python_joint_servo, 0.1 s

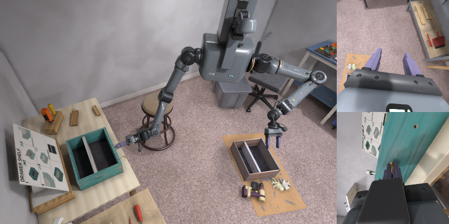R joints 11 23 -14 38 55 2 113, 477 -671 954, 58 -82 -1, -39 -27 -88, 7. L joints 81 79 -109 130 -39 -50 -48, 451 362 1117, 63 13 -77, 21 -98 0, 60. Torso joints 785. Base. Camera 1296 -296 2222, -69 -3 -72, -10 99 5
right.servo_j([0.184, 0.407, -0.238, 0.666, 0.960, 0.037, 1.974])
right.gripper.move(0.007)
left.servo_j([1.422, 1.383, -1.895, 2.263, -0.685, -0.867, -0.845])
left.gripper.move(0.060)
torso.move(0.785)
base.move(0.000, 0.000, 0.000)

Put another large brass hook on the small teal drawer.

right.servo_j([0.173, 0.356, -0.075, 0.696, 0.897, 0.144, 2.297])
right.gripper.move(0.000)
left.servo_j([1.421, 1.382, -1.895, 2.263, -0.684, -0.868, -0.845])
